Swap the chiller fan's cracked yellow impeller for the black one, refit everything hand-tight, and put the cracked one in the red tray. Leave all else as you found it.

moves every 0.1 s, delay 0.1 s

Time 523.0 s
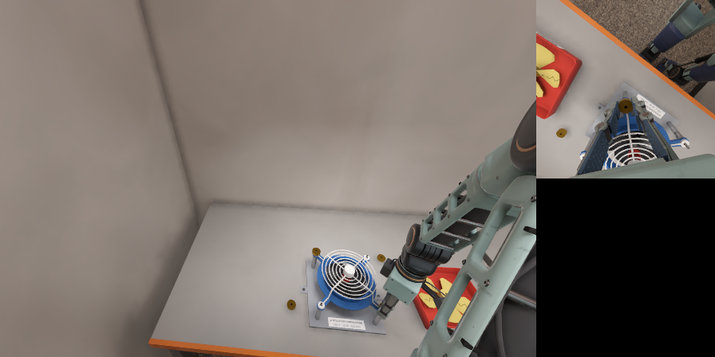C536 R586664324500600500423500436027e568516287

R500500500499559499500
R500500500500559499500
R500500500500560499500
R500500500500560499500
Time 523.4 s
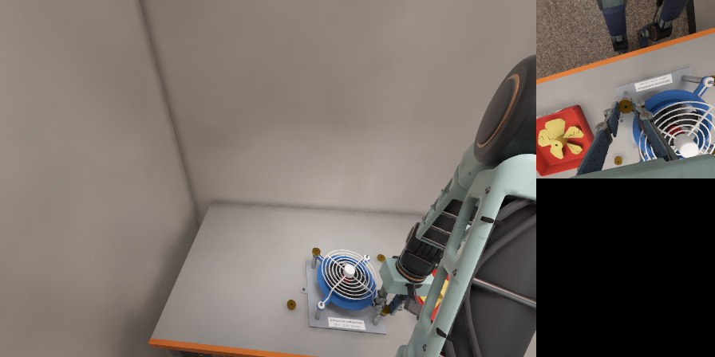C536 R586664324500600500402500519027e562516291

R500500500500559499500
R500500500500559499500
R500500500499559499500
R500500500499559499500
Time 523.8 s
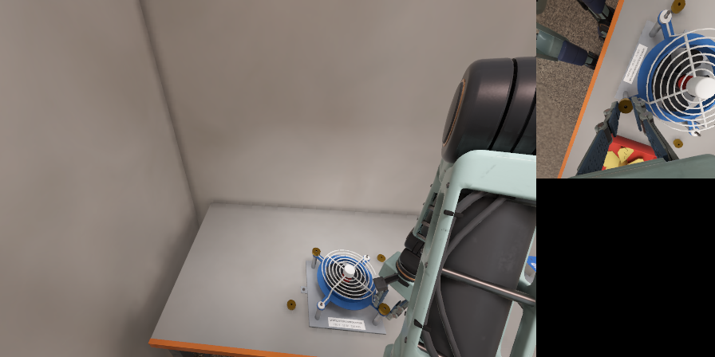C536 R586664324500600500454499589027e556517295

R500500500499559499500
R501500500499560499500
R500500500499559499500
R500500500499559499500
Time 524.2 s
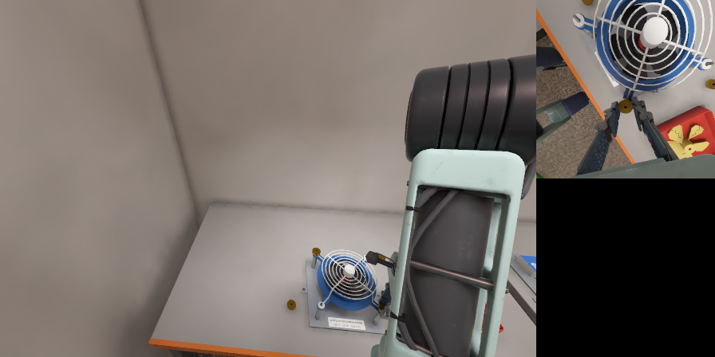C536 R586664324500600500540500592027e549518299

R500500500499559500500
R500500500500560500500
R500500500500559499500e477511515
R500500500499559499500
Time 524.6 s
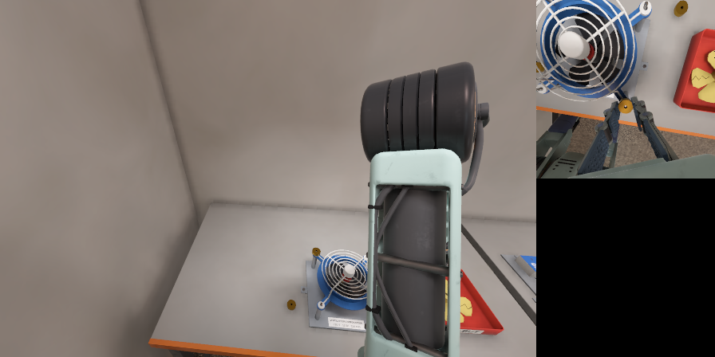C536 R586664324500600500597500526027e541521304

R500500500499559499500
R500499500500559499500
R500499500500556499500
R500499500500536499500
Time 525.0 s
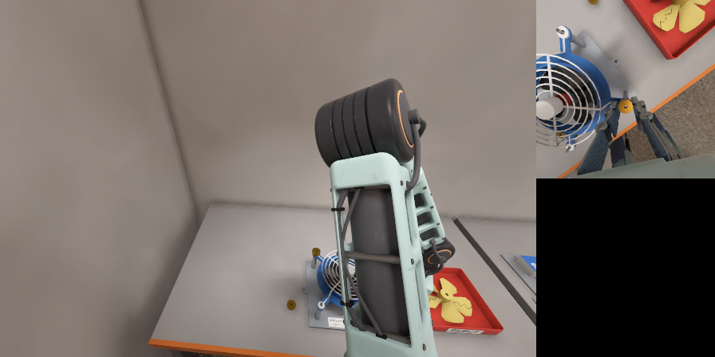C536 R586665324500600500582500443027e532527310

R500500500499514500500
hold
hold
R500500500500501500510
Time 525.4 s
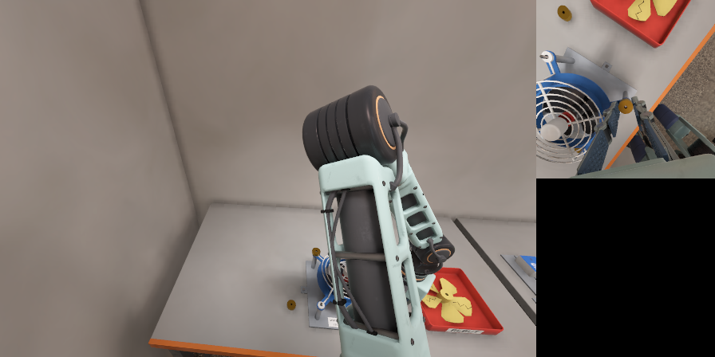C536 R586664324500600500569500427028e529529313

R500500500500501500506
hold
hold
R500498499
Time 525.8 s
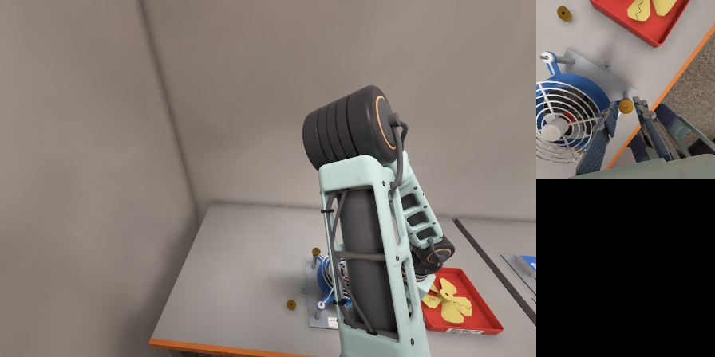C536 R586664324500600500568500427035e529529313

R500485499
R499472500500496500507
R495465501500477500500
R489464502500457500500
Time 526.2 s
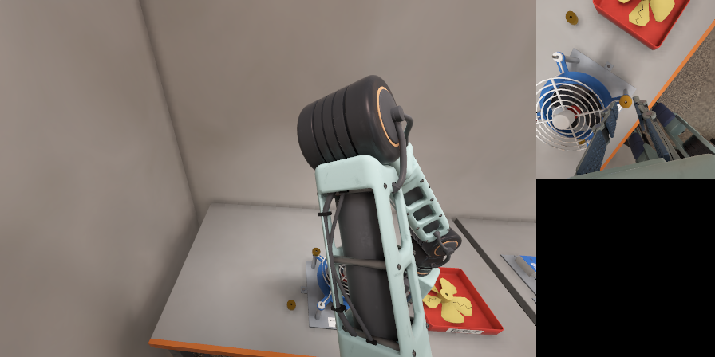C536 R586656324500600500573500432036e526526308

R477473505500448500500
R465485507500445500500
R458496509499444500500
R458503509499446500500
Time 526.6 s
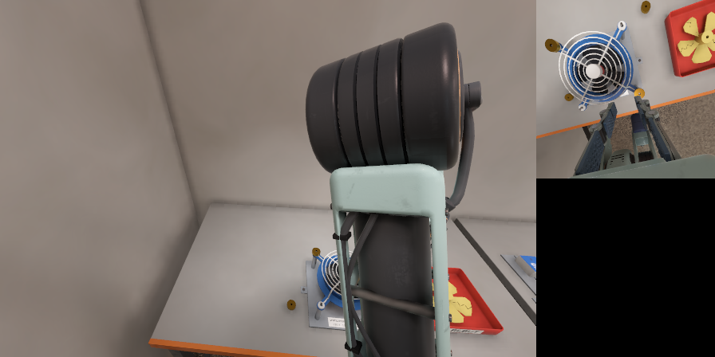C536 R574646326500600500600500502042e525514290

R457506509500446501500
R457506509500446501500
R457506509500446501500
R458506509500447501500
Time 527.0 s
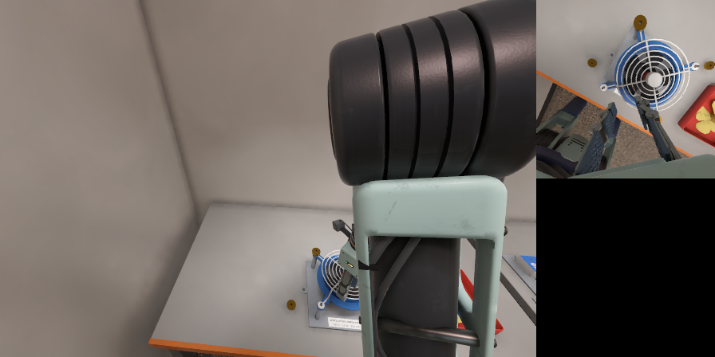C536 R555649330501600500566500575042e525511283

R457506508500447501500
R458507508500447501500
R458509509500446501500
R461513509500447501500
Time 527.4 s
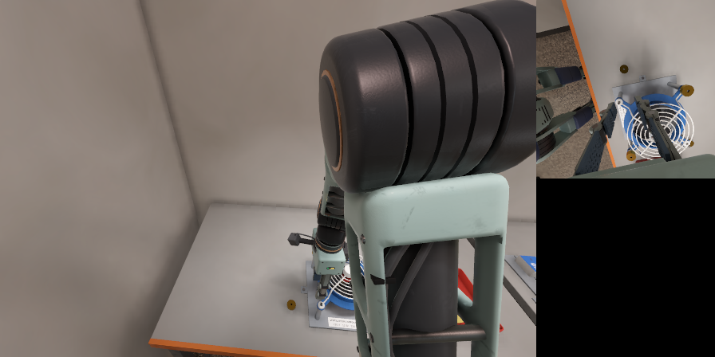C536 R537652333501600500491500600042e524511282

R466522507499446501500
R473531505499446501500
R484536503500446501500
R493537501500446502500
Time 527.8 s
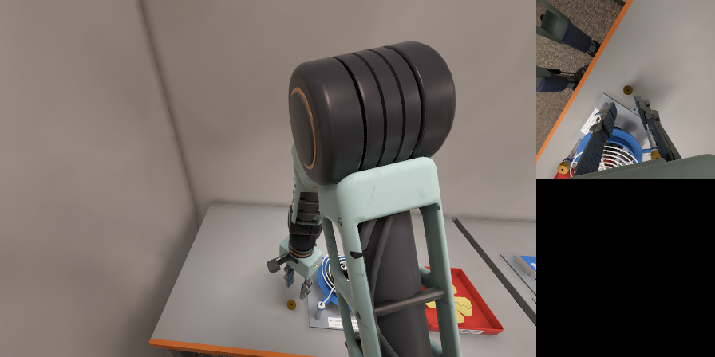C536 R523663336501600499421501562042e521516291

R498532500500447502500
R500527501500447501500
R500522501500454501500
R500518500500463501500
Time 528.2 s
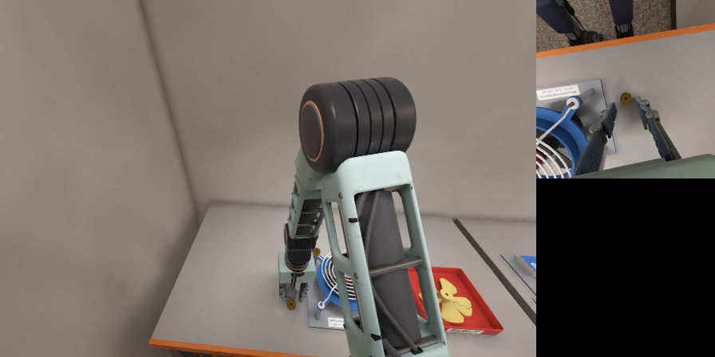C536 R522676336500600500401500487042e525523305

R500510499500478500500
R500503499
hold
hold
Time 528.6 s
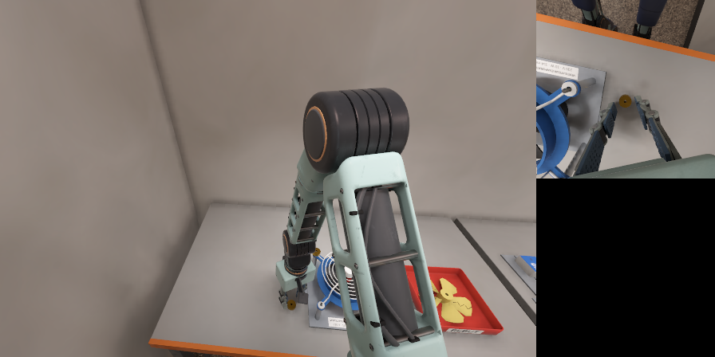C536 R522680336500600500408500461042e527527309

hold
hold
R500510500
R500519500
R500519500
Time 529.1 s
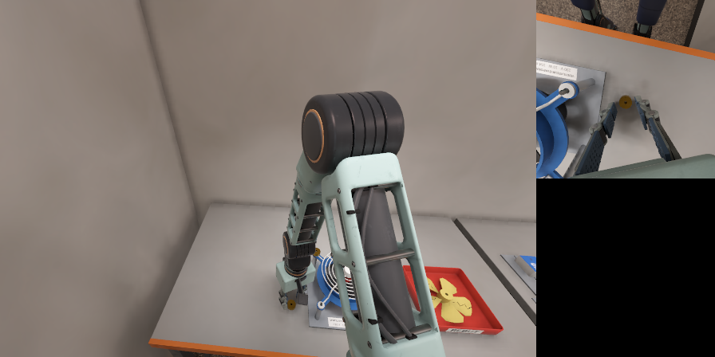C536 R522683336500600500408500462042e527528311

R500512500500500500478
hold
R500501500
hold
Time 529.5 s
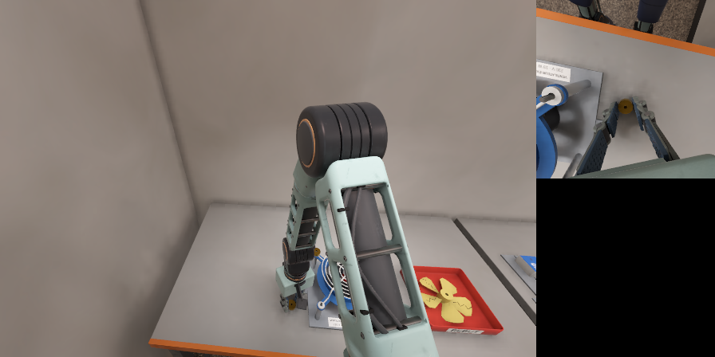C536 R522687336500600499408500462027e526532315

hold
hold
R500498500500498500500
R501490500500485500500
